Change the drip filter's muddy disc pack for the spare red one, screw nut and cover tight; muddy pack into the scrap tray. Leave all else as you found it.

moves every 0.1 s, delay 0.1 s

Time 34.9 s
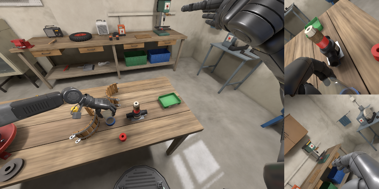C546 R545506356446510583584497555096t515488623i521606624m504606625r487607622l472604602e613546292 L448625330500600500406500467051t514487625i524421625m506421626r490457556l478458551e372559270 E496542

L500471499500509500500t500502500i500498500m500498500
L501455500501515500500t500505500i500495500m500495500r500502502l500501502
L504448500501521500500t500503500i500496500m500496500r500501504l501502503
L513455503500532500500t501501500i500499500r500502507l501502505e518487528
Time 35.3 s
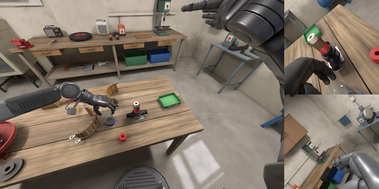C546 R545506356446510583584497555096t515488623i521606624m504606625r487607622l472604602e613546291 L448614330500600500402500481058t514490625i524417625m506418626r490458557l478459552e373556271 E496542

L524468506500542501500l501501503e530491542
L534483509500550501500r500500504e545496555
L538491510500554500500r500500502l500500502e556501558
L539497510499555500500r500500502e564502555
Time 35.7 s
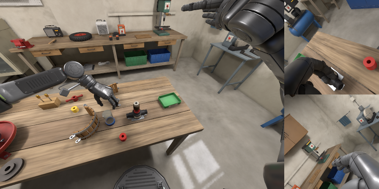C546 R545506356446510583584497555096t515488623i521606624m504606625r487607622l472604602e613546292 L457603332500600501406500535059t515490625i524417625m506416626r490459563l479460556e388553289 E496542

L539497509500555500500r500500502e570501550
L539497509500556501500r500500502l500500502e577498543
L539498509501555501500r500501501e580496535
L539498509501555500500r500501501l501500501e584489528
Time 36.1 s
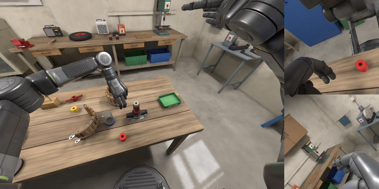C546 R545505356446510583584497555096t515488623i521606624m504606625r487607622l472604602e613546291 L469602335501600500445500583059t515490625i524417625m506416626r490459565l478461558e407553302 E496542

L539498509500555500500l501500501e584482517
L536497509500552500500e581478509
L533498508501547500500e574477502
L522505505501533500500e550488498
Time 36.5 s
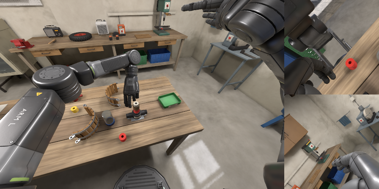C546 R545506356446510583584497555096t515488623i521606624m504606625r487607622l472604602e612546291 L486602339500600499520501598059t515490625i524417625m506416626r490460566l479461560e445546309 E496542

L513512503501521500500
L504512501500510500500
hold
L499500499
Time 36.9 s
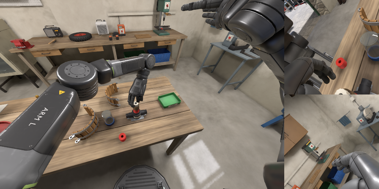C546 R545506356446510583584497555096t515488623i521606624m504606625r487607622l472604602e612546292 L490605341500600500544500590059t515490625i524417625m506416626r490460566l479461560e452546309 E496542

hold
hold
hold
hold
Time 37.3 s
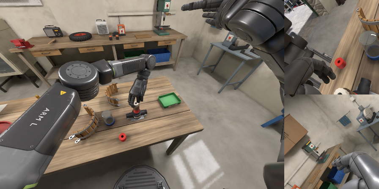C546 R545506356446510583584497555096t515488623i521606624m504606625r487607622l472604602e612546291 L491605341500600500545500590059t515490625i524417625m506416626r490460566l479461560e452546309 E496542

L498499499
hold
hold
hold
L499505498t500498500i500503500m500503500
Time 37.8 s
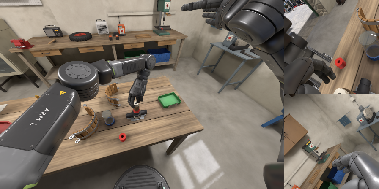C546 R545506356446510583584497555096t515488623i521606624m504606625r487607622l472604602e612546291 L490605341500600500544500590059t515490625i524417625m506416626r490460566l479461560e452546309 E496542

L499512498t500492500i500509500m500509500e500512501
L499517498t500497500i500503500m500505500e499518501
L499515499t500492499i499503500m500504499r500500499l500500499e499517500
L499510499t500499500i500502500m500503500r500499500l500501500
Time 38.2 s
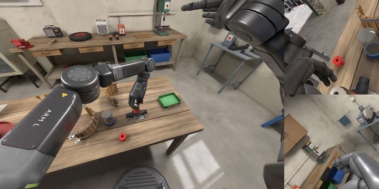C546 R545506356446510583584497555096t515488623i521606624m504606625r487607622l472604602e612546291 L490610341500600500544500590048t515486625i524422625m506423626r490460566l479461560e452550309 E496542

Lt500496500i500505500m500505500r500499500l500501500
Lt500496500m500504500r500500501l500500501
Lt500498500i500501500m500502500r500501500
Lt501488498i499506499m500506498r500500498l501499499
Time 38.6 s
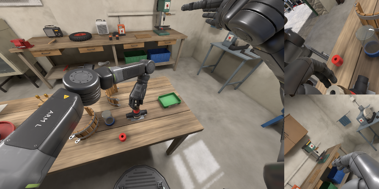C546 R545506356446510583584497555096t515488623i521606624m504606625r487607622l472604602e612546291 L490612341500600500544500590038t515480624i524427625m506427625r490460567l478461560e452552309 E496542

Lt500497500i500505500m500505500r500500499l501500500
Lt500497500i500505500m500505500
Lt499503501i500504501m500503501r500500501
Li500505500m500505500
